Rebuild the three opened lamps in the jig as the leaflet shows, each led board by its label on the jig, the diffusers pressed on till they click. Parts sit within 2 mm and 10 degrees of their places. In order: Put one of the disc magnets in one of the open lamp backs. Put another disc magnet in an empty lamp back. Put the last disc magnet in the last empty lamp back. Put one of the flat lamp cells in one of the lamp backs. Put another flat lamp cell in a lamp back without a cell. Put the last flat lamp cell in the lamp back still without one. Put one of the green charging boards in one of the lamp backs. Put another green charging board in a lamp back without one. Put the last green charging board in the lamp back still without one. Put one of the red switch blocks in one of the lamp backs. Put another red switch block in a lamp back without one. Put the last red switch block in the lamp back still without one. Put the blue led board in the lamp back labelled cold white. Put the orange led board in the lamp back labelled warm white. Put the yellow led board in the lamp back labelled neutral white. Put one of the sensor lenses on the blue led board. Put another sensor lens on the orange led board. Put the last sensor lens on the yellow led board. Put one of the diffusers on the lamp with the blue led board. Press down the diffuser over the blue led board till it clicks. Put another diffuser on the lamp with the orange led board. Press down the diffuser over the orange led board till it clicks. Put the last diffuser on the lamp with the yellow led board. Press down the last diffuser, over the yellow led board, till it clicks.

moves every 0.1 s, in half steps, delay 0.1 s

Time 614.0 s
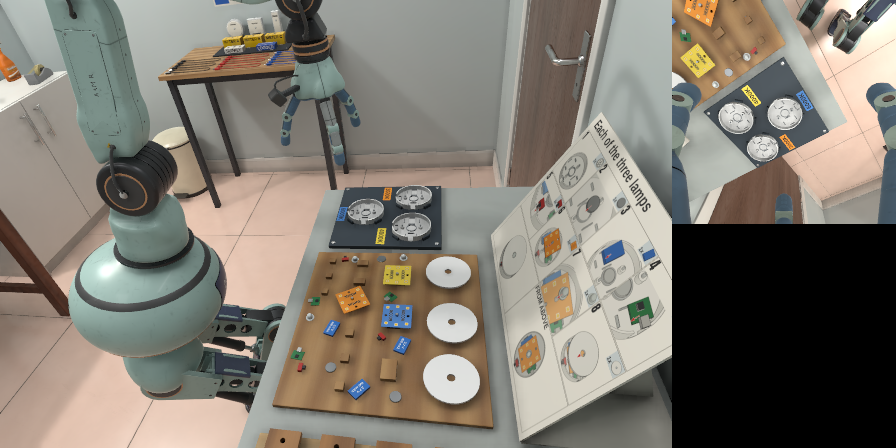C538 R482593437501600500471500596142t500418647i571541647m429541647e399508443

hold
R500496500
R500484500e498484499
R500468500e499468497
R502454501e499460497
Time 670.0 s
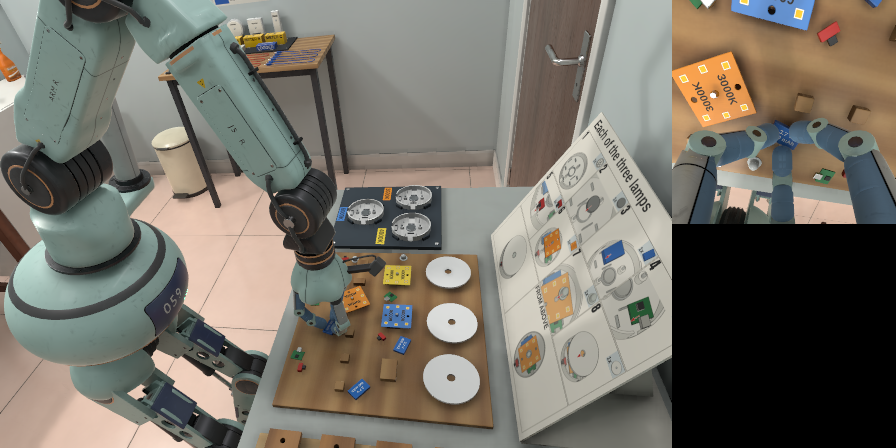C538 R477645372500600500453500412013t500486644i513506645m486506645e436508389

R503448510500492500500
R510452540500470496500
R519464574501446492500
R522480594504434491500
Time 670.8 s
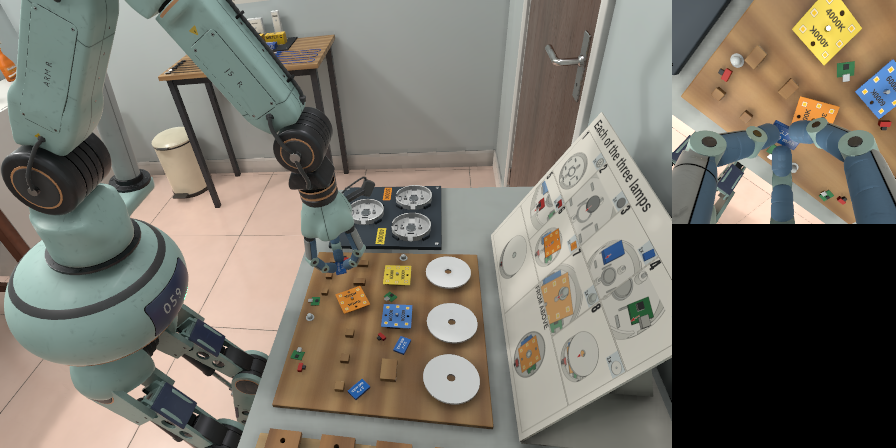C538 R483633398508600504513503401012t500487644i513506645m487506645e429500401

R524498599511432494500
R526498600511432494500
R527498598513432494500
R527498598514434497500
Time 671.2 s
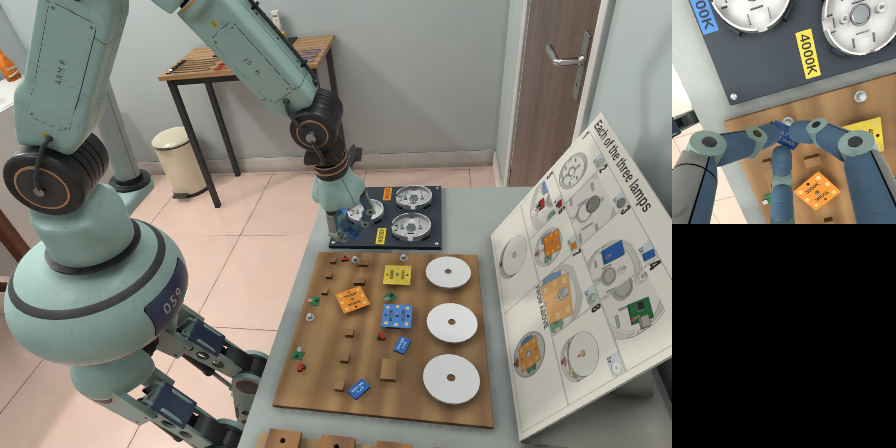C538 R489632420509599515561507421012t500487644i513506645m487506645e431502407

R527498598513432499500
R528500601513432499500
R528504596513438499500
R524520584510456502500
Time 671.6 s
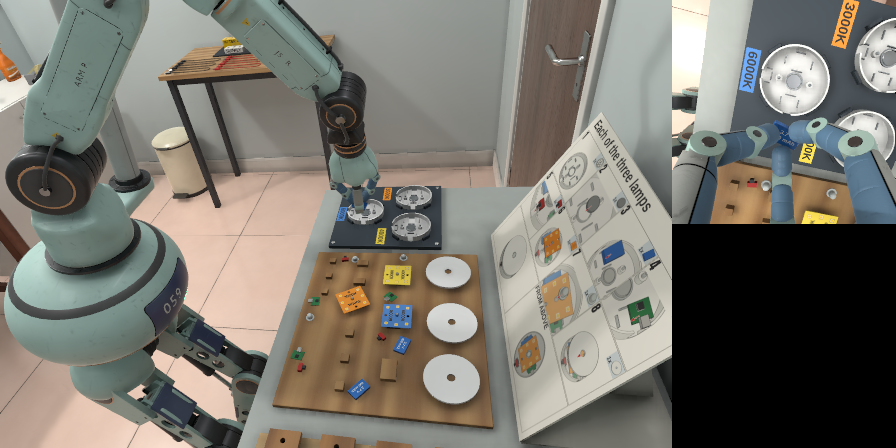C538 R494632441500597525592510462012t500487644i513506645m487506645e438507414

R517536567506476500500
R509542538
R502540511
R501524498
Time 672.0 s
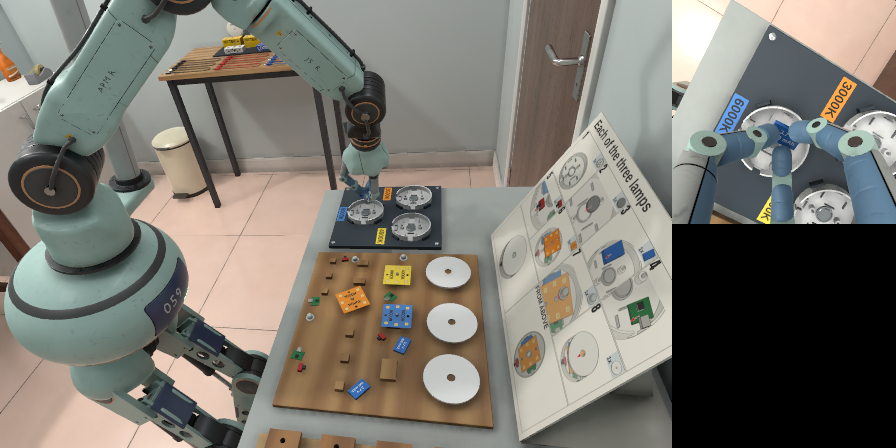C538 R498638456493596529598512484012t500487644i513506645m487506645e445516421

R501510498500500500500
hold
hold
hold
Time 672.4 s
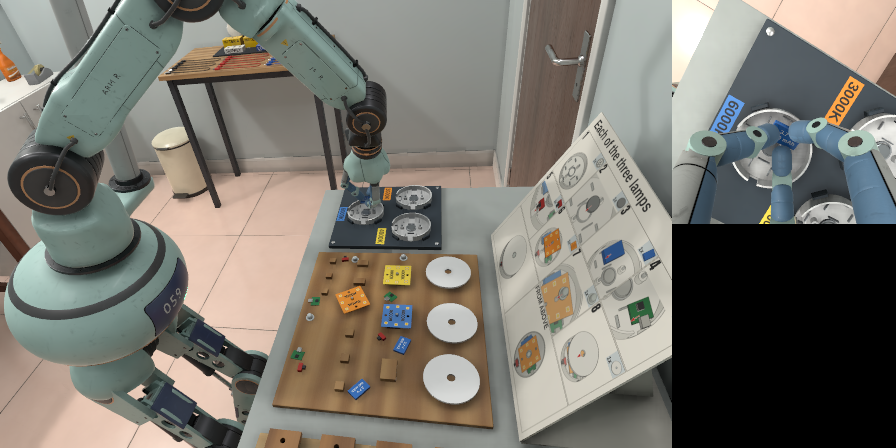C538 R498641456493595529598512483012t500487644i513506645m487506645e447518422

R497500501
R495502502501500498500
R496502500
R498504499
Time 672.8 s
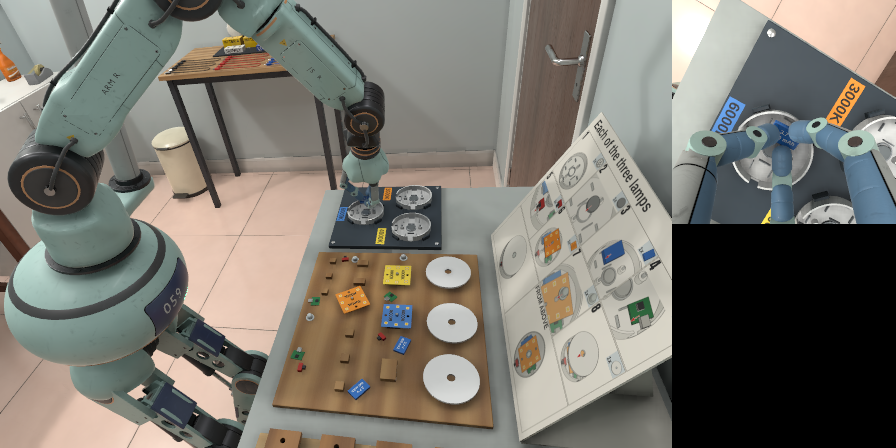C538 R497642456494595529598511484012t500487644i513506645m487506645e446517422

R500506500
R500508500
R500508500
R498506499
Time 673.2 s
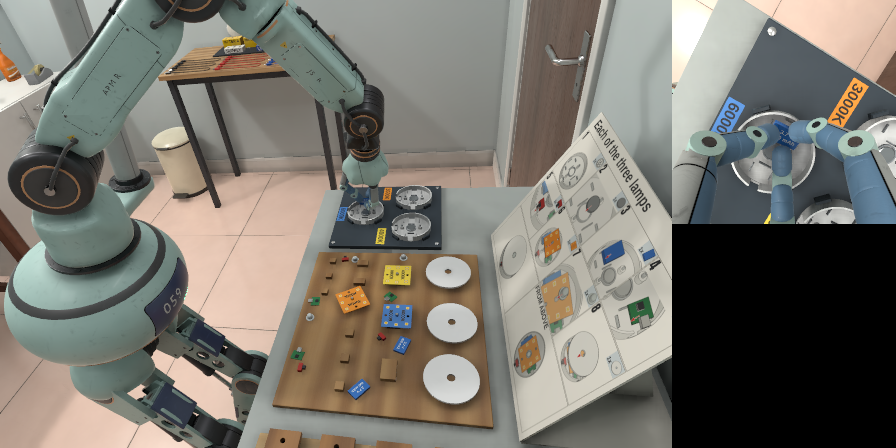C538 R497643456494595529598511483012t500487644i513506645m487506645e447518422

hold
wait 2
R502502501
R502502501500502500500
R500504500
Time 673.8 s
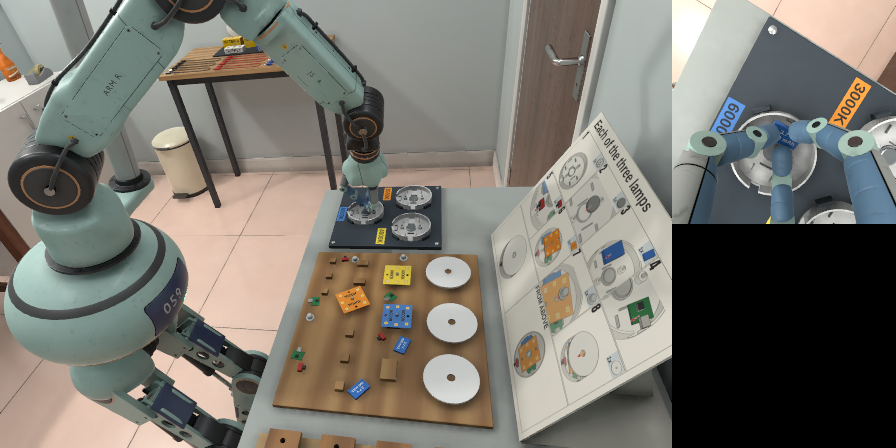C538 R497644456494595529598511483012t500487644i513506645m487506645e447518422

R500504500
R500504500
R500504500
R500504500
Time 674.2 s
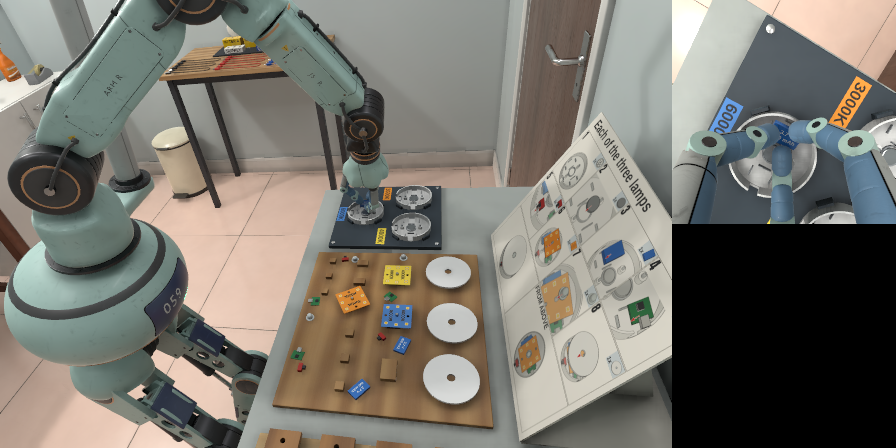C538 R497644456494595529598511483012t500487644i513506645m487506645e447519422

R500504500
hold
hold
Rm510497495
